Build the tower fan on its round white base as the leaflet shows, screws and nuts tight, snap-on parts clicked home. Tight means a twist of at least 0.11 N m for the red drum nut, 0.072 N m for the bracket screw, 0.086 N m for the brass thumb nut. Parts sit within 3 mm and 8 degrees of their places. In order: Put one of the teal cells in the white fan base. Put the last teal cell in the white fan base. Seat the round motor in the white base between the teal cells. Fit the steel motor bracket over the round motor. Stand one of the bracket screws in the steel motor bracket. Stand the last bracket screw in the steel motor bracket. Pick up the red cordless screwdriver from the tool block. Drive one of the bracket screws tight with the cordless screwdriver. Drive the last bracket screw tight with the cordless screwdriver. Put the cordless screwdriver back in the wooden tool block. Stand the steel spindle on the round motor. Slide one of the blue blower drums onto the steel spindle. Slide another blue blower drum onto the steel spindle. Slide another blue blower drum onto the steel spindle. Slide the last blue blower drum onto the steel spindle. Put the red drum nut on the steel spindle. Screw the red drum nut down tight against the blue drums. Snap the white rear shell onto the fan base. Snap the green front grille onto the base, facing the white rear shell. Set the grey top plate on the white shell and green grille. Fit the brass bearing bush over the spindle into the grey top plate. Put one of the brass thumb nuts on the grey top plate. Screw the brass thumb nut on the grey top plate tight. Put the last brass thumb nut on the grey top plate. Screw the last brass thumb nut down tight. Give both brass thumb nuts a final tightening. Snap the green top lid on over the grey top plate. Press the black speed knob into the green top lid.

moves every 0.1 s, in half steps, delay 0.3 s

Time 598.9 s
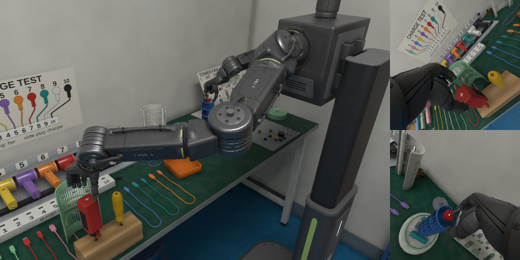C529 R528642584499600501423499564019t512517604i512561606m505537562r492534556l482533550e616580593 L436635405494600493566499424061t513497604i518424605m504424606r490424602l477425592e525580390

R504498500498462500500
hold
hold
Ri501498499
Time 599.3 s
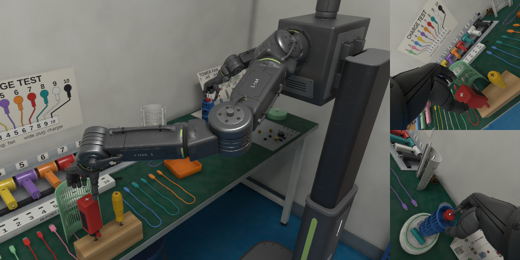C529 R528642584498600501409498541019t512517604i512561606m505537562r492534556l482533550e620577595 L436635405494600493566499424061t513497604i518424605m504424606r490424602l477425592e525580390

hold
hold
Rt500503500i501500500
Rt501504500i500501500
hold
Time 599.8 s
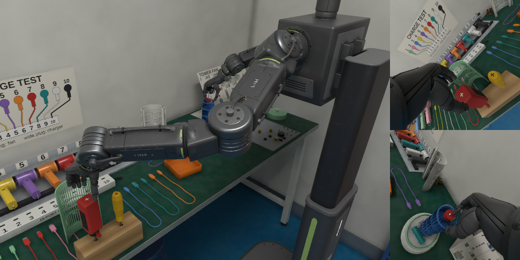C529 R528642584499600500406499534019t512518604i513561605m505537562r492534556l482533550e621576596 L436635405494600493566499424061t513497604i518424605m504424606r490424602l477425592e525580390

Rt500503500
Rt500503500i500501500
Rt500503500
Rt500503500
Rt500503500
hold
Rt500502500
Rt500502500
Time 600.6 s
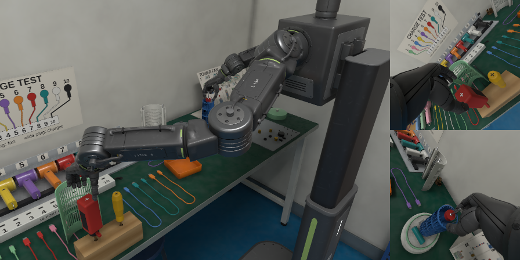C529 R528642584499600500406499535013t513525604i513564605m505537562r492534556l482533550e621576596 L436635405494600493566499424061t513497604i518424605m504424606r490424602l477425592e525580390

Rt500502500
Rt500502500
Rt500502500
Rt500502500
Rt500502500
Rt500502500
Rt500502500
Rt500502500
Rt499502500
Rt499503500
hold
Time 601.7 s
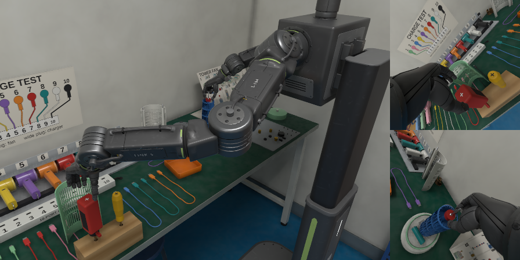C529 R528642584499600500406499535007t513531604i513564605m505537562r492534556l482533550e621576596 L436635405494600493566499424061t513497604i518424605m504424606r490424602l477425592e525580390

Rt500503500
Rt500501499i500497500
Rt502512495i502486498m500500498r500500498l501500499
Rt502516493i502482496m500500497l501500498
Rr500500497
Rt503515494i502484496m500500497l501500498
Rt503515494i502484496r500500498l500500498
